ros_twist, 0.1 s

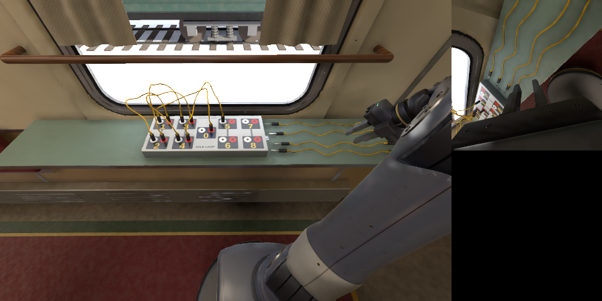R 425 -249 115, 34 32 -88, -52 -72 -46, 26. Base. Head 0 50. Camera 18 153 521, 65 0 -76, 0 -100 0

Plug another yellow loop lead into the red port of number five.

twist: {linear: {x: 0.044, y: 0.045, z: -0.020}, angular: {x: 0.44, y: 0.28, z: -0.49}}
gripper: {position: 0.026}
cmd_vel: {linear: {x: 0.000, y: 0.000}, angular: {z: 0.00}}
head: {pan: 0.00, tilt: 0.00}
